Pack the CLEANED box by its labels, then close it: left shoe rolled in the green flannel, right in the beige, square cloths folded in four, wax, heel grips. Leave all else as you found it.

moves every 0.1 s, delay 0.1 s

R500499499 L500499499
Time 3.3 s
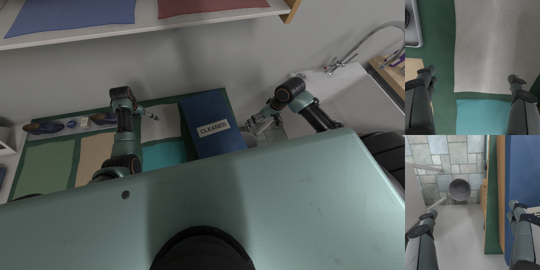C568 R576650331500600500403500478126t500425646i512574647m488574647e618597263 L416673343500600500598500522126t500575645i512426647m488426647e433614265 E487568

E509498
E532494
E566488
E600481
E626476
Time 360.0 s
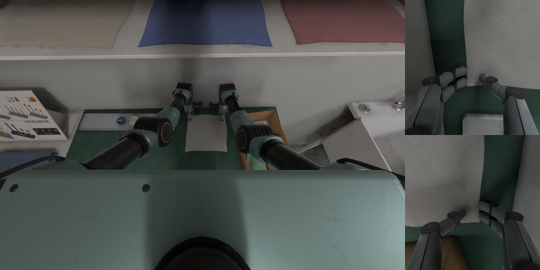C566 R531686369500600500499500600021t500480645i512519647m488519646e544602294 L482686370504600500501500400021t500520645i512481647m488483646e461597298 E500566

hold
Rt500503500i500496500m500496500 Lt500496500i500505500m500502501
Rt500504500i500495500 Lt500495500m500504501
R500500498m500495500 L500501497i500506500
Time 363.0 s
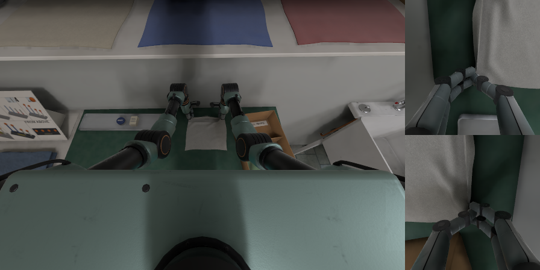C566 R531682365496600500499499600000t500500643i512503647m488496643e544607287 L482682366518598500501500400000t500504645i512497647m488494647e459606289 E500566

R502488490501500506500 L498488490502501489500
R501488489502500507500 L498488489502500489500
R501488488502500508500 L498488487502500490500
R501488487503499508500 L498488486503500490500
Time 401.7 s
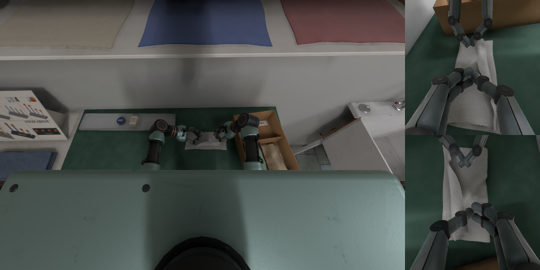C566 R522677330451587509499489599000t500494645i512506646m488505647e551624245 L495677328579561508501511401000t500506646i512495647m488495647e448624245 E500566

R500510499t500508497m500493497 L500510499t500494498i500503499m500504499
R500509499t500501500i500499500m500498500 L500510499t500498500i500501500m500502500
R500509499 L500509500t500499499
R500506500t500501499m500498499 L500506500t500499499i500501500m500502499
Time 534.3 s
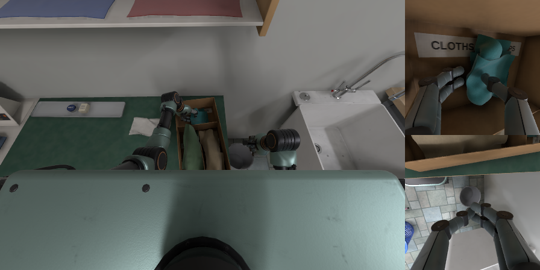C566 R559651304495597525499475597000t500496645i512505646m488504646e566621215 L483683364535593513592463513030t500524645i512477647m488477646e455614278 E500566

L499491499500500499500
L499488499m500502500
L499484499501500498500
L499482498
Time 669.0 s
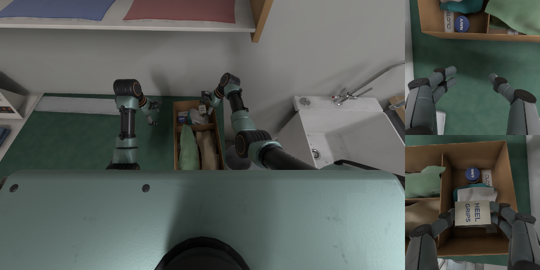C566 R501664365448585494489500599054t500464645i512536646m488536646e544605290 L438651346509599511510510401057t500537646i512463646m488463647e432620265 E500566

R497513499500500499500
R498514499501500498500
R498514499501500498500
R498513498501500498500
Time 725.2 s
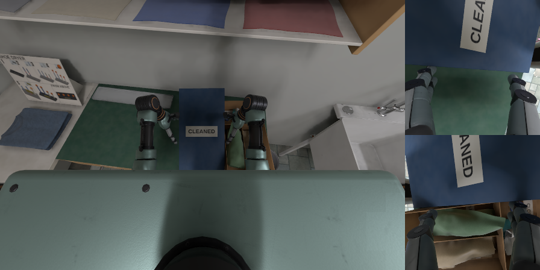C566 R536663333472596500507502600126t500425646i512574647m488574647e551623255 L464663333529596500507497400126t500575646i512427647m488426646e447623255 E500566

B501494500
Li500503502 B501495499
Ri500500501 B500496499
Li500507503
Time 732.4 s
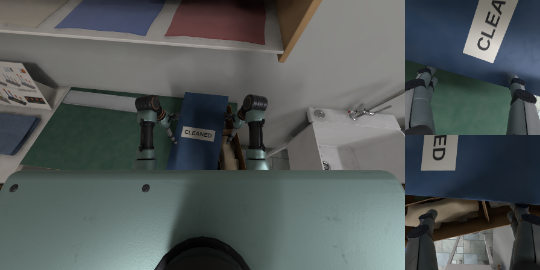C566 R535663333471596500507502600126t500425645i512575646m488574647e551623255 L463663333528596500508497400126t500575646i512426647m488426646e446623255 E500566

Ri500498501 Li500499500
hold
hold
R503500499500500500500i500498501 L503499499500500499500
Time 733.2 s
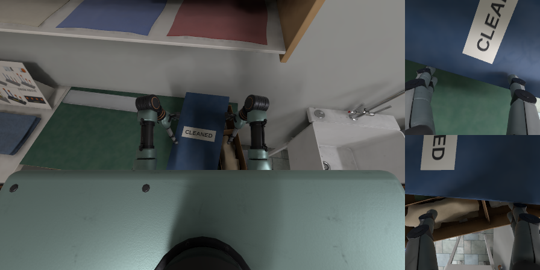C566 R538663333471596500508502600126t500425645i512573647m488574647e554623255 L465663333531595499508496400126t500575646i512425646m488426646e448623255 E500566

R509501499 L509498499499501496500
R508501499500499501500 L508499498499502496500
R508500498i500501499 L508498499499502497500i500502501
R508500498500500501500i500501500 L508499499499501497500
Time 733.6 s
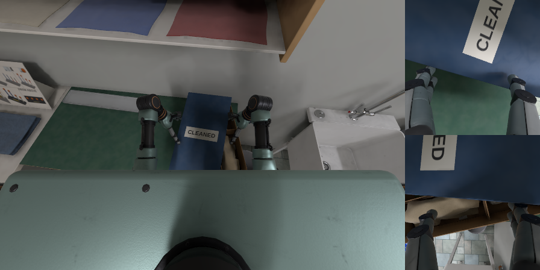C566 R541664333470595499507503600126t500425645i512573647m488574647e559623256 L468663332536593496507494400126t500575646i512425646m488426646e448623256 E500566

R508500498i500501500 L508499499499501496500
R508501499499499501500 L508499499499501496500
R508501499 L508498499499501496500
R508501499 L508498499499501497500
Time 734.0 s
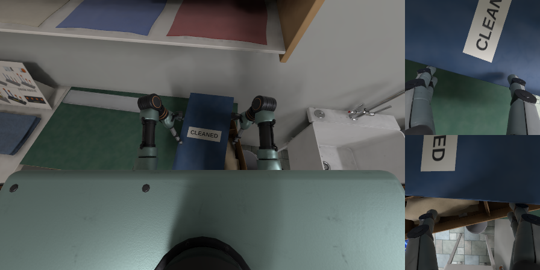C566 R544665333469595498507504600126t500425645i512574646m488574647e563623256 L471663332540591494505492400126t500575646i512426647m488426646e448623257 E500566

R508501499 L508499498499501497500
R508500498500500501500 L508499498500501497500
R508500498i500500501 L508499498500501496500
R508500498 L508499498499501496500
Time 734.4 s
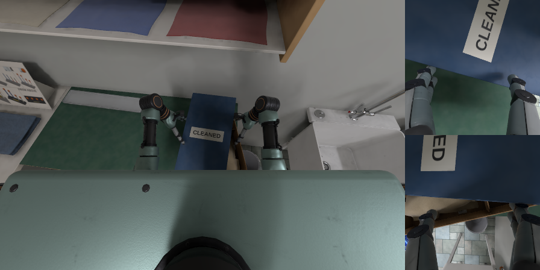C566 R548665333468595498507505600126t500425645i512574646m488574647e567623256 L475662332544590493504490401126t500575646i512426647m488426646e449623257 E500566

R508500499500499500500 L507499499499501497500
R508500499i500499500 L508499499499501497500i500501501
R507500499500499501500i500499500 L508499499499501497500
R506501499i500499500 L506499499499501497500
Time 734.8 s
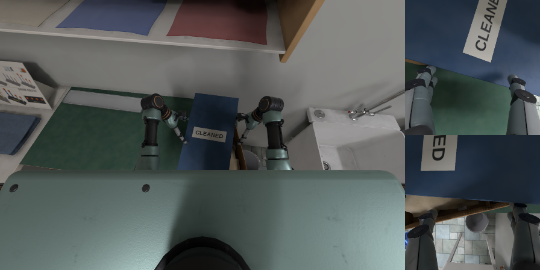C566 R551666333467594497507505600126t500425646i512574647m488574647e571623256 L478662332548587491503488401126t500575646i512426647m488426646e450622258 E500566

R505500499 L505499498
L503499498500501498500
R501499499 Li500502501
hold
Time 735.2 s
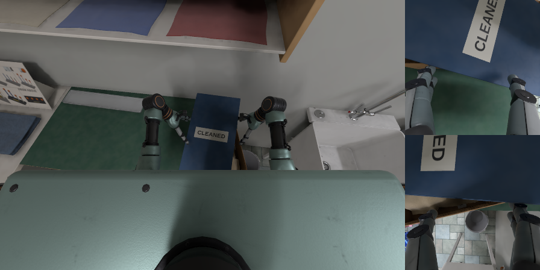C566 R554666333466594497507505600126t500425645i512574647m488574647e574622255 L480662332551586490503487401126t500575646i512425647m488426646e450622258 E500566

Li500503501
L500500499
R501500498 L502500499i500503500
R503500498499499500500 L503500499500501499500
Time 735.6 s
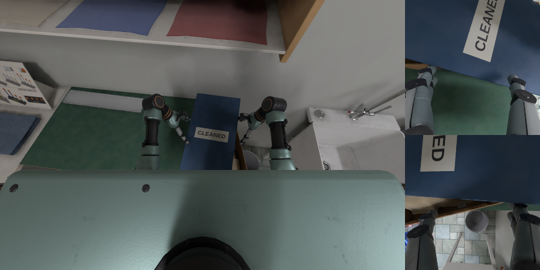C566 R554666333466594497507505600126t500425645i512574647m488574647e574622256 L480662332551585490503487401126t500575646i512427647m488426646e450622258 E500566

R505501498 L505500499499501498500i500501500
R506501499499500501500 L506500499499501497500
R507501499 L507500499499501497500
R507501499 L507500499499501497500
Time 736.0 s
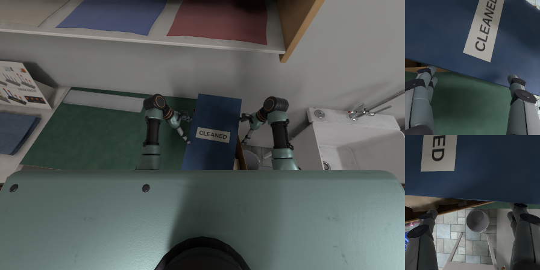C566 R556667333466594496507507600126t500425645i512574647m488574647e576622256 L482663332554584489502486401126t500575646i512427647m488426646e451622259 E500566

R507501499500499501500i500500499 L508500499499501497500i500501500
R507502498 L507500499499501497500
R506503499499499501500 L506500498
R504504499 L505501498499501499500
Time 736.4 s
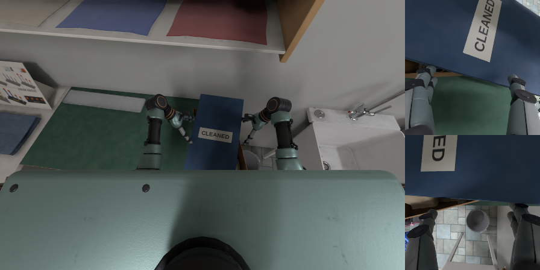C566 R559668332465593495506507600126t500425645i512573646m488574647e580621256 L485663332557581487500484401126t500575646i512427646m488426646e451622260 E500566

R502505499499500501500 L503502499498500500500i500500501
R501506499499500502500 L502502499498500500500
R501507499498499502500i500500501 L501503499498500501500
R501506499 L502503499498501501500
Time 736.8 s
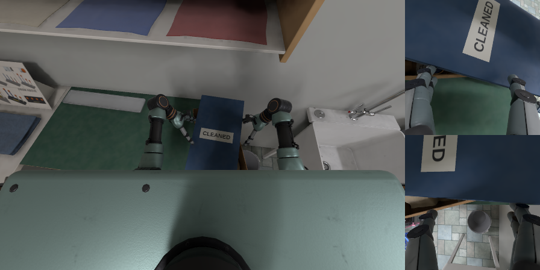C566 R560671332463592493507510599126t500425645i512574646m488574647e581620257 L487664332557581485501481402126t500575646i512425647m488426646e452621261 E500566

R501506499498499501500 L502503499498501501500
R500507499498500502500i500499501 L501503499498501501500i500502501
R499507498498500502500 L500503499498500501500
R499507498499499501500i500498501 L500503499498500501500i500503501
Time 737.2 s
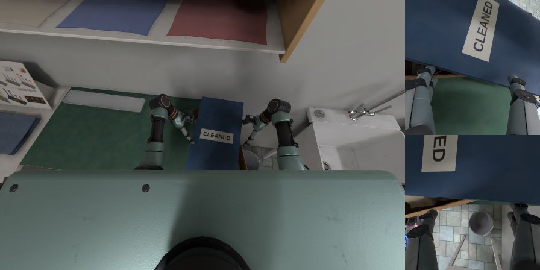C566 R561674332460591490506513599126t500425645i512575646m488574647e581620258 L487666332555581482501478402126t500575646i512425647m488426646e453621262 E500566

R499507498499499501500 L500503499
R499507499498499501500 L500503499498501500500
R499506499498500501500 L500503499
R499504499499500501500 L500502500499501501500i500501500
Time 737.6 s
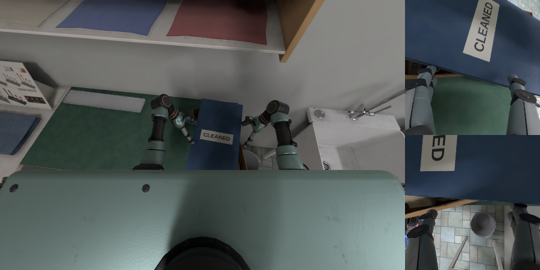C566 R561677332459590488505516599126t500425645i512574647m488574647e581620260 L487667332555581480501475403126t500575646i512427647m488426646e453621263 E500566

Ri500499500
hold
R499500499500499500500 L500499498500500500500
Li500500499
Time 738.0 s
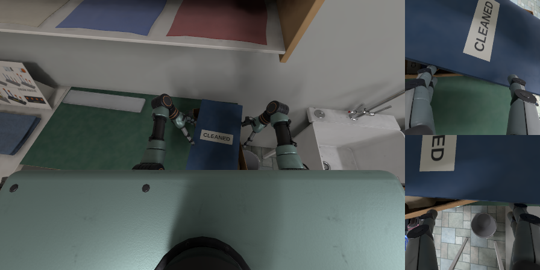C566 R561678332458590487506517598126t500425645i512574647m488574647e581620260 L487668332554582479501475403126t500575646i512427647m488426646e453620264 E500566

R499499499 L500499499i500499500
Li500499500
R503499498 L497499500
R507499497 L494499500
R510498496 L492499500
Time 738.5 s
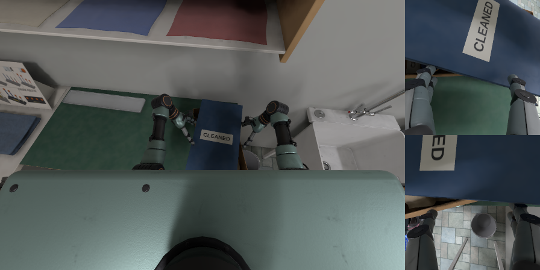C566 R561678332458590487505517598126t500425645i512574647m488574647e581620260 L487668332554582479501474403126t500575646i512426646m488426646e453620264 E500566

R510497496i500501500 L491499500501501500500
R508493496500501500500 L491499501502503501500
R505490495500502500500 L493500501503505503500
R503488494500502500500 L494500500504507504500
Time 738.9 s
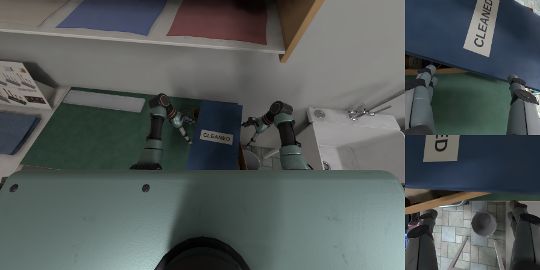C566 R565677331458590487505517598126t500425645i512574647m488574647e584619259 L484668332553582479500476403126t500575646i512426647m488426646e451620265 E500566

R501488494500502500500 L495500499504507504500
R501489494501503500500 L495500499504506503500
R501490493501503499500 L496501500504505502500
R498494490502504498500 L497502499504503501500
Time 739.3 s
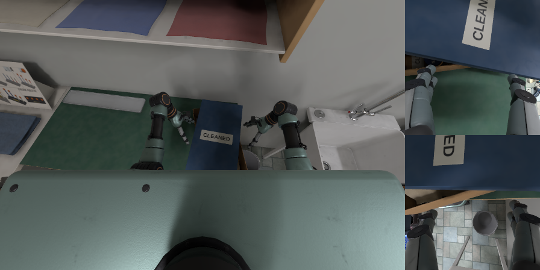C566 R566673329458590489509516598126t500425645i512574647m488574647e587619256 L482668333547586479492481402126t500575646i512426647m488426646e452620265 E500566

R495497487503505498500 L498503499505501500500
R493499485504506497500 L498504498505500500500
R493499485505505497500 L499504498506500500500
R493500486505505497500 L499504498505500499500
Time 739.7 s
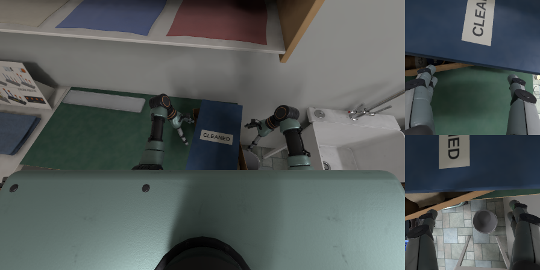C566 R565671324460592495516512598126t500425645i512574647m488574647e589619247 L481670333546587484489487401126t500575646i512426647m488426646e452621263 E500566

R493500486505505497500 L499504499505500499500
R493500487504505498500 L499503499504500499500
R495500490503504498500 L500503499504500499500
R497500494
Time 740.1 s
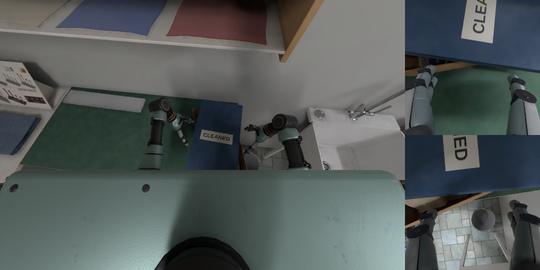C566 R562672320464593504523504597126t500425645i512574647m488574647e589620238 L481672333547588490489494401126t500575646i512426647m488426646e452622260 E500566

hold
hold
hold
hold
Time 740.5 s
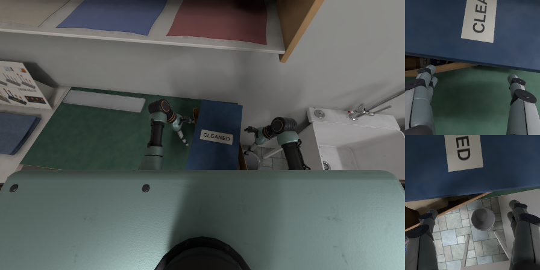C566 R562672318465594506525503597126t500425645i512574647m488574647e588620236 L481672333547588491489496401126t500575646i512426647m488426646e452622259 E500566

L499499498
R498498499 L498499498
hold
R499499499
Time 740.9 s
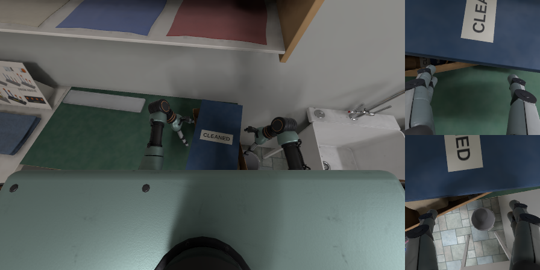C566 R562672318465593506525503597126t500425645i512574647m488574647e588620235 L481672333547588491489496401126t500575646i512426647m488426646e452622258 E500566

hold
hold
R498499499 L498500499
R496499499 L496500499 B500498500
R493499499 L494499499 B500495500
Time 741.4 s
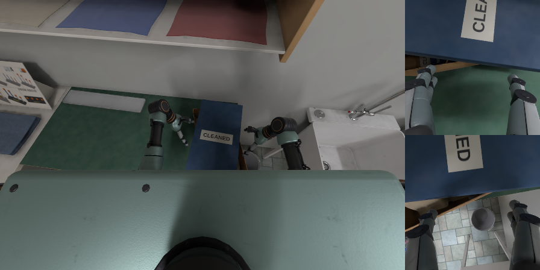C566 R561672318465593506525503597126t500425645i512574647m488574647e588620235 L480672333547588491489496401126t500575646i512426647m488426646e452622258 E500566

R491499499 L492499499 B500491500
R490499499 L490499499 B500489500
R489499499 L488499499 B500487500
R487499499 L486499499 B500486500
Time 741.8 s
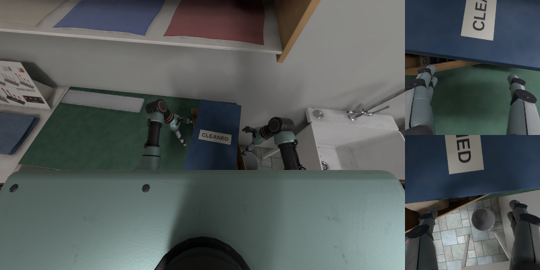C566 R558672318465594506525503597126t500425645i512574647m488574647e584621235 L477672333547588491489496401126t500575646i512426647m488426646e449622259 E500566

R484499499 L484499499 B500485500
R483499499 L484499499 B500484500
R483499499 L484499499 B500484500
R486499499 L486499499 B500485500
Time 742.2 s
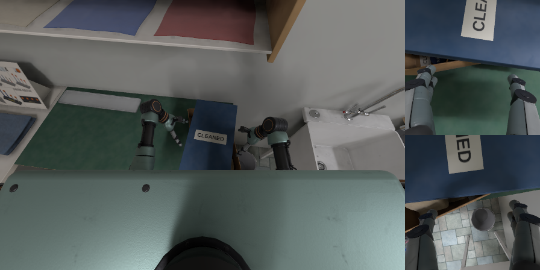C566 R552672318465593506525503597126t500425645i512574647m488574647e576623235 L471672333547588491489496401126t500575646i512426647m488426646e444623259 E500566

R487499499 L486499499 B500487500
R488499499 L488500499 B500488500
R490499499 L490500499 B500491500
R492499499 L492499499 B500493500
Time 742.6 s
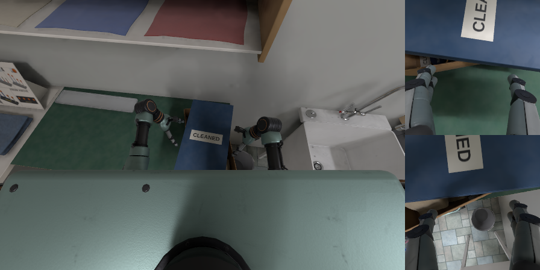C566 R546672318465593506525503597126t500425645i512574647m488574647e569624236 L465672333547588491489496401126t500575646i512426647m488426646e438623258 E500566

B500496500
hold
R499499499
hold
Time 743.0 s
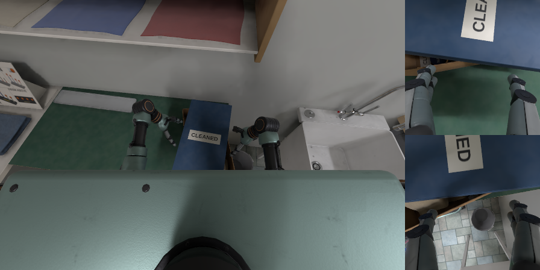C566 R544672318465593506525503597126t500425645i512574647m488574647e567624235 L464672333547588491489496401126t500575646i512426647m488426646e437623258 E500566

hold
hold
hold
R499500499500500501500 L502499499500500502500
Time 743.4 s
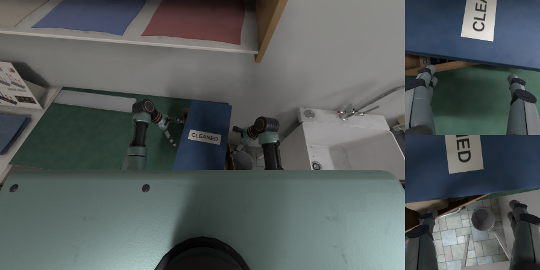C566 R544672318465594506525503597126t500425645i512574647m488574647e567625235 L464672333547588491489496401126t500575646i512426647m488426646e437623258 E500566

R497501499501501502500 L504500498501500503500
R495501499501501503500 L506500498501500504500
R495501499501501503500 L507500498501500504500
R495501500501500503500 L507499498501500504500
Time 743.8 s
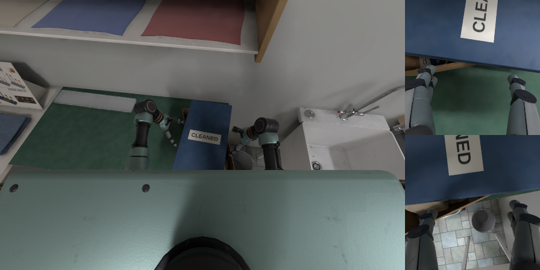C566 R543672318463593507526503597126t500425645i512574647m488574647e567624235 L465673333544589492489496401126t500575646i512426647m488426646e440623258 E500566

R495501500 L506500498501500503500
R494500500500500501500 L506500498500500502500
R494499500 L506499498
R493499501 L506499498
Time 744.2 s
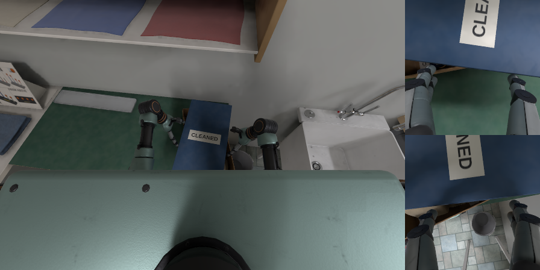C566 R541673319460591508526503597126t500425645i512574647m488574647e565625235 L468673333540591493489497401126t500575646i512426647m488426646e444623257 E500566

R494499500 L505499498
L505499498
hold
Ri500499500 Lt500499500
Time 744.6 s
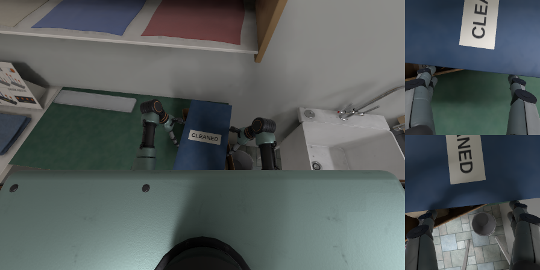C566 R540673319461592507525503597126t500425645i512575647m488574647e564625235 L469673332539592492488497401126t500576645i512426647m488426646e446623257 E500566

hold
R496498500
R496496500 L504497499
R496494500i500499500 L504495499
R496492500t500501501 L504492499
R496492500 L504492498t500498501i500501500
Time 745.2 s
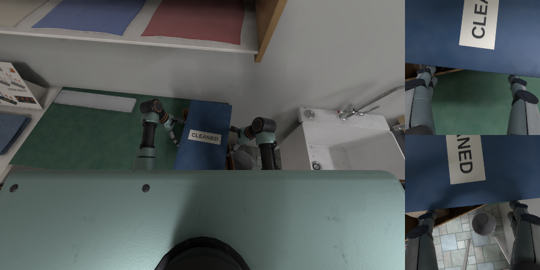C566 R540672319461592507525503597126t500424645i512574646m488574647e564625235 L469672332539592492488497401126t500576645i512426646m488426646e446623257 E500566

R497493501501500501500 L504493496500497499500
R497495503501499501500 L504496494500496499500
R497496504500498501500 L503497493500494499500
R496498505500497501500 L503498493500494499500t500498501
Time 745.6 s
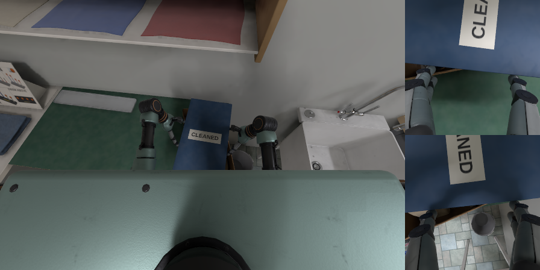C566 R540670319461592506523503597126t500424646i512574646m488574647e564625236 L469670331539592493489497401126t500576645i512426646m488426646e446623256 E500566

R496499505500497501500 L502499492500494499500i500501501
R496499505500497501500t500502500 L502499492500494499500t500497501
R496498505501497501500i500499501 L503500492500493498500
R496498505501497501500 L503499492500493498500
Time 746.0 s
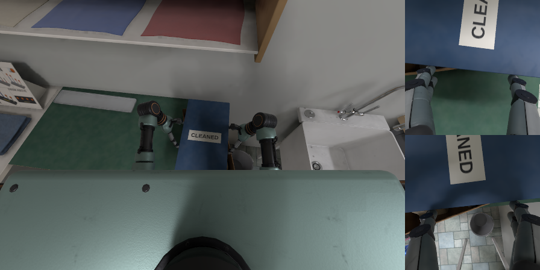C566 R540670321460592504517504599126t500425646i512574646m488574647e564625240 L468669329539592495496497400126t500575645i512425646m488426646e445624252 E500566

R495499504500497501500 L503499492500494499500i500502501
R495499505500497501500i500498501 L503499492500494499500
R496499505500497501500 L503499493500493499500i500503501
R495499504500497501500 L503499493500493499500
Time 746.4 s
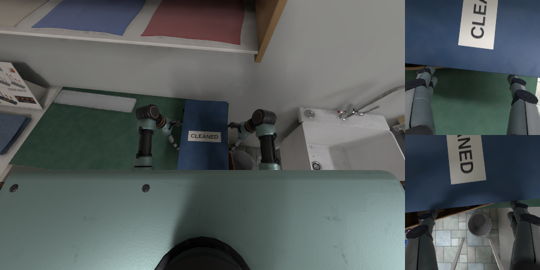C566 R540670324460592501510503599126t500425645i512575646m488574647e564625244 L467669326540592498502497400126t500575646i512425646m488426646e445624248 E500566

R495498504500497501500t500501501 L504499492500494499500
R495498504500497501500 L504499492500494499500t500498501
R495499504500497501500i500497501 L504499492500493499500
R495499504500497501500 L504499493500494499500i500503501
